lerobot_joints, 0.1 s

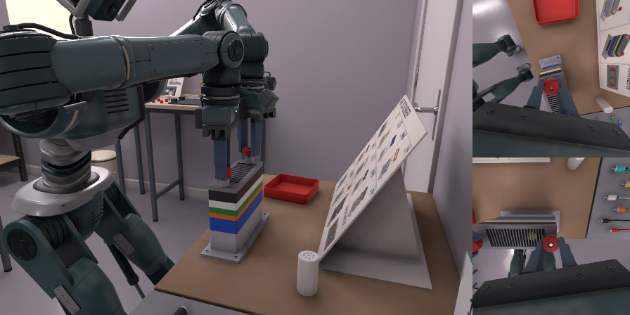R joints 105 52 -95 112 -78 93 56, 413 -209 173, -1 0 -100, 8 -100 0, 28. L joints 123 -3 -119 80 -50 71 121, 437 -65 173, 0 0 -100, 80 -60 -1, 29. Torso joints 353. Base. Camera 573 -823 393, -20 93 -30, 98 21 -1
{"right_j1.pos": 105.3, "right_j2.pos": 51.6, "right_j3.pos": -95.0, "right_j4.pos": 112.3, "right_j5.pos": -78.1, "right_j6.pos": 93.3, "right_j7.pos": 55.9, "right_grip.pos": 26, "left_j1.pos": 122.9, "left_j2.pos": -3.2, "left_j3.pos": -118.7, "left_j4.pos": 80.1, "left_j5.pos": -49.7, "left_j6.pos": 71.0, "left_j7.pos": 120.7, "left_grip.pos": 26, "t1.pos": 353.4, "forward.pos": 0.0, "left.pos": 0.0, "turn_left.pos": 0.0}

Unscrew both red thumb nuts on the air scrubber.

{"right_j1.pos": 105.4, "right_j2.pos": 51.7, "right_j3.pos": -95.2, "right_j4.pos": 111.9, "right_j5.pos": -78.4, "right_j6.pos": 92.4, "right_j7.pos": 41.2, "right_grip.pos": 22, "left_j1.pos": 124.4, "left_j2.pos": -4.1, "left_j3.pos": -120.6, "left_j4.pos": 80.1, "left_j5.pos": -47.2, "left_j6.pos": 69.7, "left_j7.pos": 133.3, "left_grip.pos": 23, "t1.pos": 353.5, "forward.pos": -0.1, "left.pos": -0.2, "turn_left.pos": 0.0}
